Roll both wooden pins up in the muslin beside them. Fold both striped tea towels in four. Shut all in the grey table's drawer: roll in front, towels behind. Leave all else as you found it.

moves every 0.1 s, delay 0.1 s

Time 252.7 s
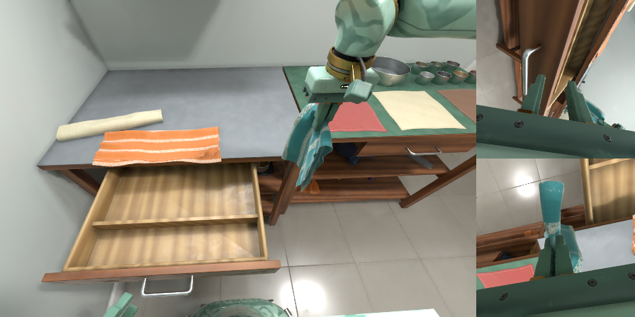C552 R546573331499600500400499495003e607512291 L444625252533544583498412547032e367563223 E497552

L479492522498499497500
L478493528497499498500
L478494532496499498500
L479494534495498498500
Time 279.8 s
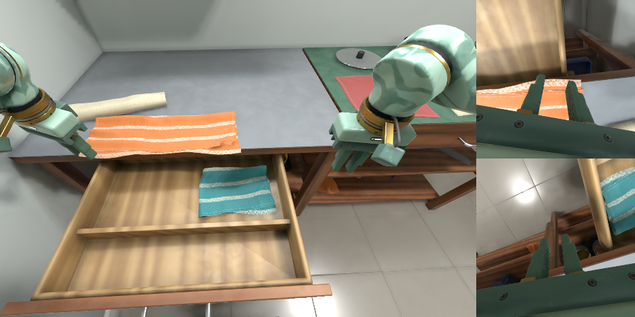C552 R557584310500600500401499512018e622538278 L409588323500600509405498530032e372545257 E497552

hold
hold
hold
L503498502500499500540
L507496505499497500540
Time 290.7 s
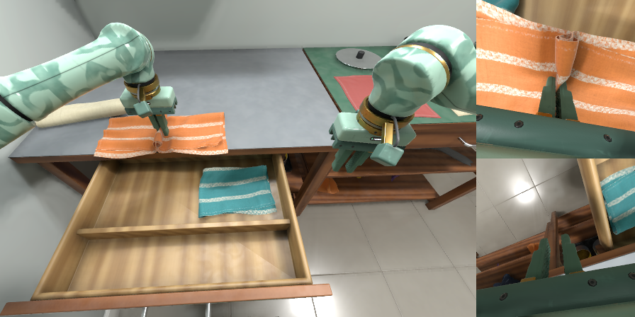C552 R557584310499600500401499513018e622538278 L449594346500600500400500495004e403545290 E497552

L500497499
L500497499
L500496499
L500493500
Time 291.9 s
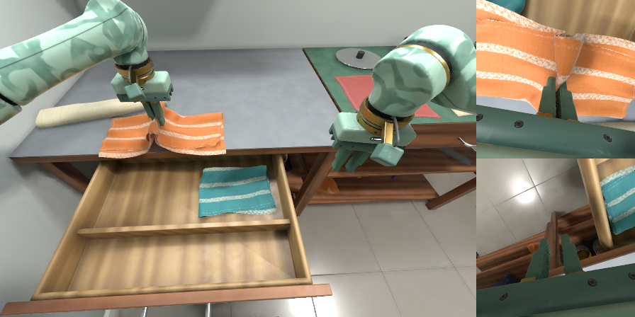C552 R557584310499600500401499513018e622538278 L449585347500600500400500495004e403539291 E497552

hold
L500499499
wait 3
L500497499
L500494499
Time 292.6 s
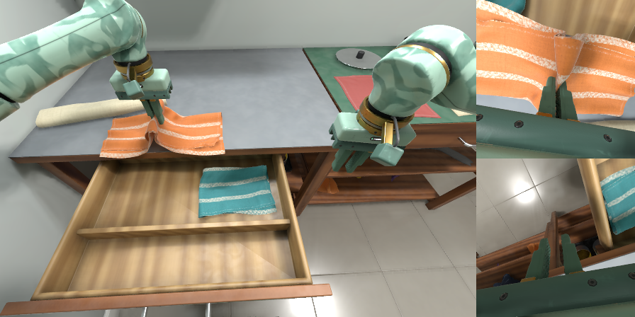C552 R557584310499600500401499513018e622538278 L449584347500600500400500495004e404538291 E497552

L500489499
L500486500e502495501
L500482500
L500480499
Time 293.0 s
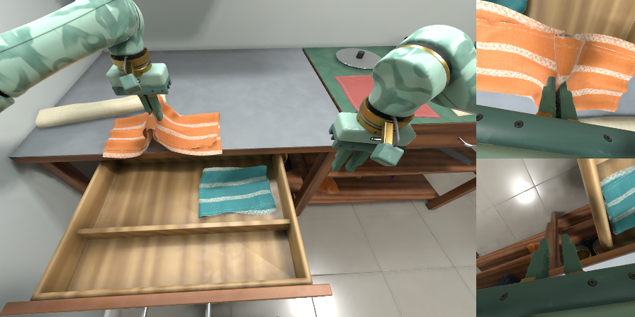C552 R557584310499600500401499513018e622538278 L449580347500600500400500495004e404536291 E497552

L500478499
L500478499
L500478500
L500479499
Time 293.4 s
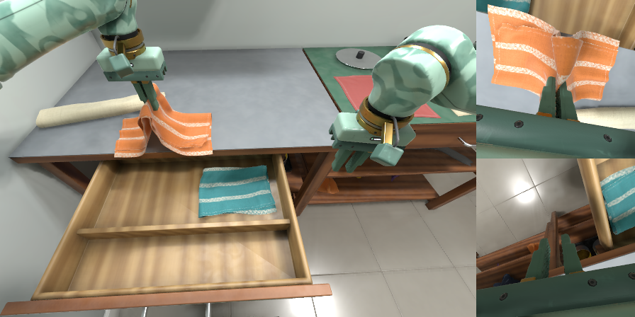C552 R557584310499600500401499513018e622538278 L449572347500600500400500495004e404531291 E497552

L500479499
L500479499
L500479499
L500478498
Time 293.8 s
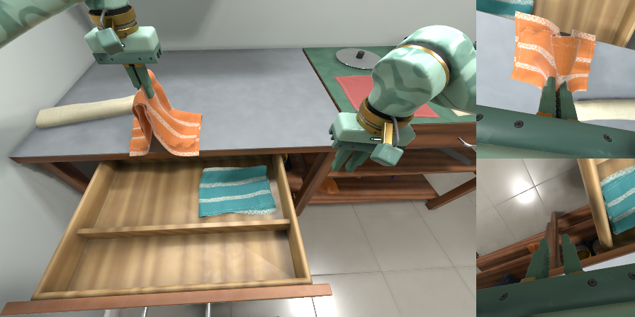C552 R557584310499600500401499513018e622538278 L449563347500600500400500495004e406525291 E497552

L499477498
L499477497
L500480497
L500483497500501501500
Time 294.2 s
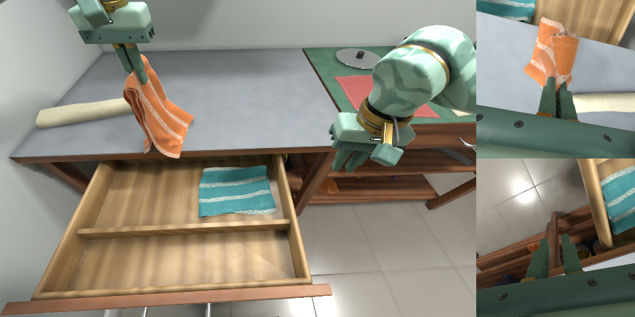C552 R557584310499600500401499513018e622538278 L449554346500600500400500495004e407519290 E497552

L499488497
L499492496
L497495494
L495498491500500501500
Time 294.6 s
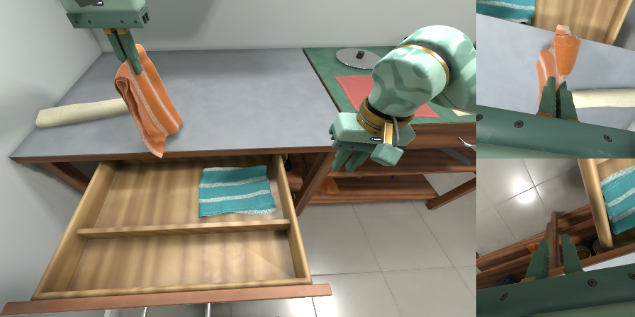C552 R557584310499600500401499513018e622538278 L449549345500600500400500496004e407515289 E497552

L492500488500500502500e489503495
L489500484500500502500e486501493
L486500480499499503500
L484499477499500504500
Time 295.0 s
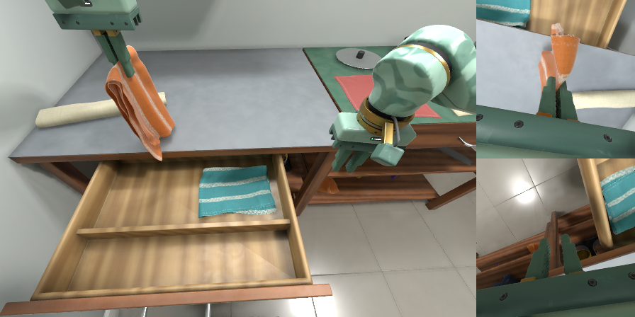C552 R557584310499600500401499513018e622538278 L446548340497600500400498496004e402515287 E497552

L482499476499500505500
L480500476499500505500e481490482
L479500476499500505500e482488482
L479500476499500506500
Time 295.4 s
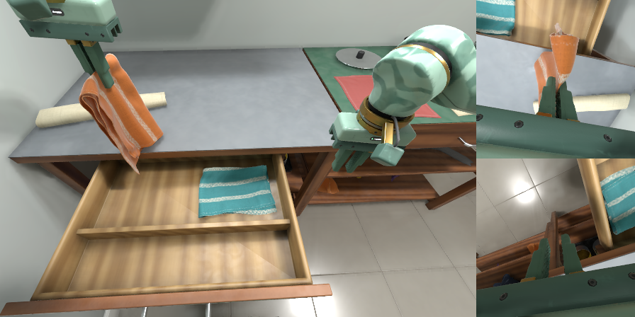C552 R557584310499600500401499513018e622538278 L438548331491600500400491495004e394512280 E497552

L480499478499500506500
L481500480499500506500e488489482
L480501483499500506500
L478501484500500507500
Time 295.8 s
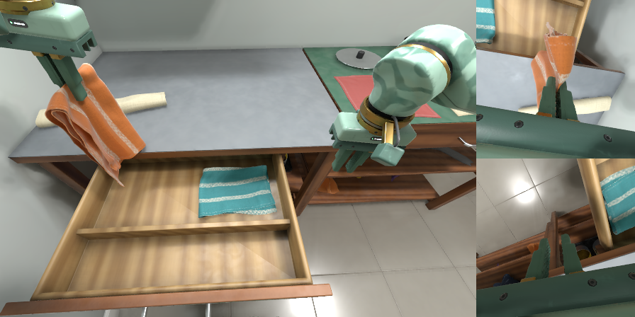C552 R557584310499600500401499513018e622538278 L430549322483599499401483496004e388508273 E497552

L476502484500500508500e490493484
L474504484499500509500e490493483
L474505485499500509500
L475507486499499509500
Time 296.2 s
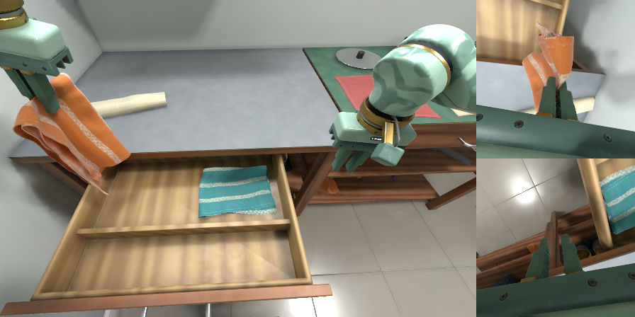C552 R557584310499600501401499513018e622538278 L420550316473596499404473496004e383506266 E497552

L477506488499499508500e493495486
L480505489500500507500
L485503492500500505500
L490502495500500504500
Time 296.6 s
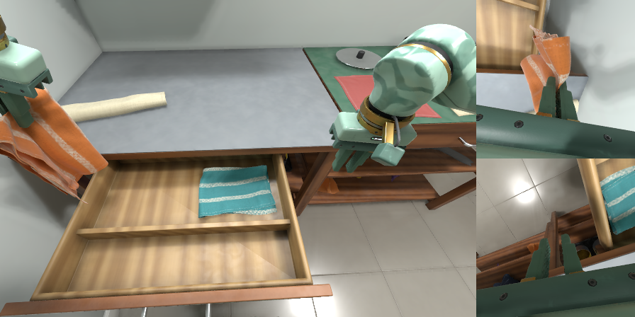C552 R557584310499600500401499513018e622538278 L410553310463593498407462495004e380505260 E497552

hold
hold
L500499499
hold
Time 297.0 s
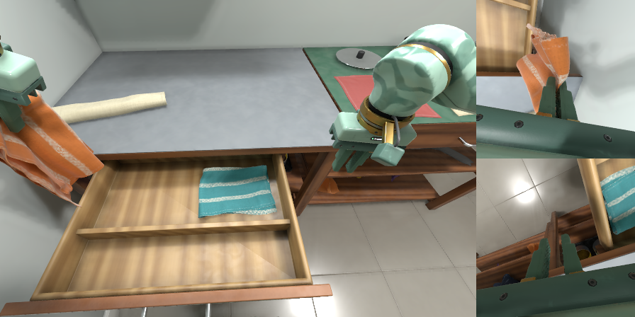C552 R557584310499600500401499513018e622538278 L408553309459591498409459496004e379505259 E497552

hold
hold
hold
hold
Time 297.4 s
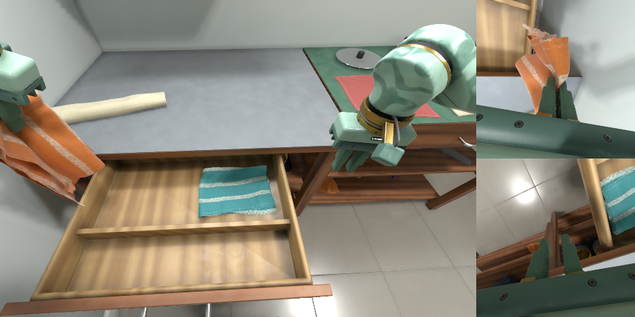C552 R557584310499600500401499513018e622538278 L408553309459591498409459496004e379505259 E497552

hold
hold
hold
hold
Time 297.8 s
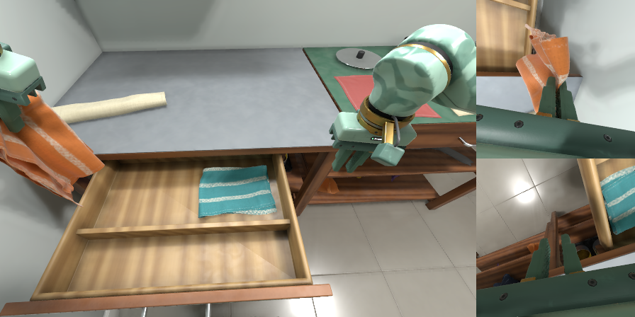C552 R557584310499600500401499513018e622538278 L408553309459591498409459496004e379505259 E497552

hold
hold
L496500499500500502500
L491500498500500503500
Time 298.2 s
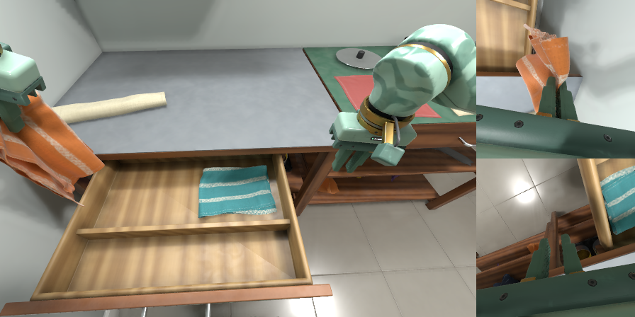C552 R557584310499600500401499513018e622538278 L408553309459591498409459496004e379505259 E497552

L484501498500500504500
L480502498500500506500
L477503498499500507500
L477503498499500507500
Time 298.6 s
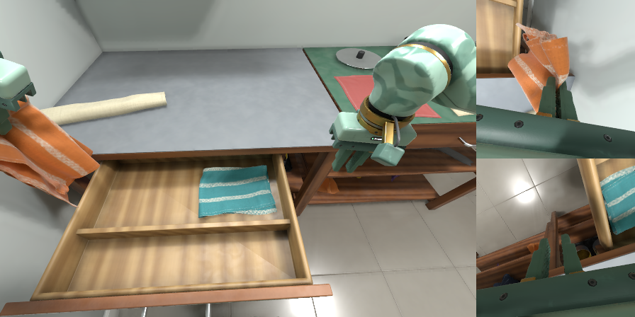C552 R557584310499600500401499513018e622538278 L401554309453588498412453496004e377506257 E497552

L480503498500500506500
L486505498500500504500
L491508498
L495512499500500501500
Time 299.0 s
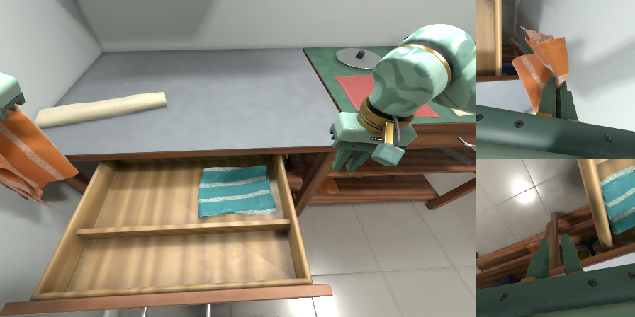C552 R557584310499600500401499513018e622538278 L393557308447585497415447496004e375508254 E497552

L497517500
L498521499
L499524499
L499524499e496517503
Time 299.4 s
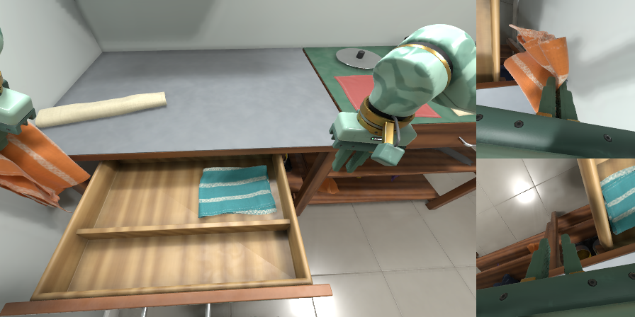C552 R557584310499600500401499513018e622538278 L392564308447585497416447496004e374513255 E497552

L499523500e496517503
L499520500
L501517499
L503515499
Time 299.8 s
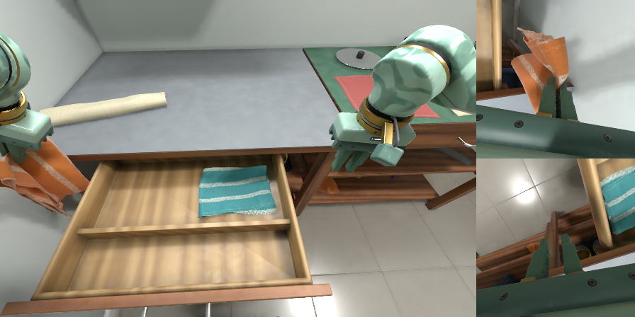C552 R557584310499600500401499513018e622538278 L392574308447585497415447496004e372519256 E497552

L505513500
L507511501500500499500
L509511501
L510510500500500499500
